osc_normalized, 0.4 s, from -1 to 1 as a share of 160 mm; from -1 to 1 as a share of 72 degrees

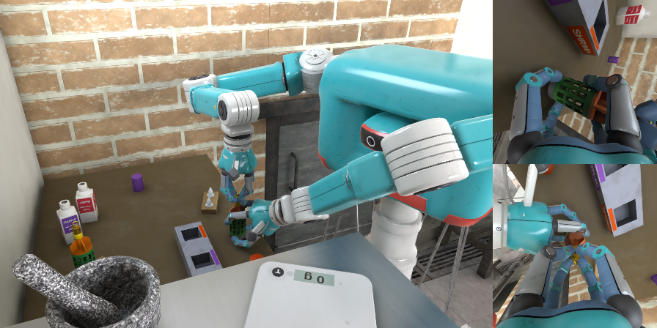R 392 -195 116, 1 -1 -100, 1 -100 1, 7, tips 0 -10 122, 10 0 122, 0 11 122, -10 0 122. L 393 -201 34, 30 -78 -54, 79 -12 60, 44, tips 0 26 122, 33 0 122, 0 -31 122, -22 0 122. Base. Camera 850 390 587, -57 -68 -46, -77 64 0

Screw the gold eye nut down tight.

[-0.004, 0.003, 0.000, -0.003, -0.003, -0.008, 0.88, 0.000, -0.125, 0.075, 0.170, 0.000, 0.117, 0.000, 0.175, 0.117, -0.174, 0.000, 0.113, -0.001, 0.001, 0.005, 0.002, 0.002, -0.006, 0.29, 0.000, 0.118, 0.046, 0.191, 0.019, 0.075, 0.003, -0.194, 0.081, -0.167, 0.013, 0.082, 0.000, 0.000, 0.000]
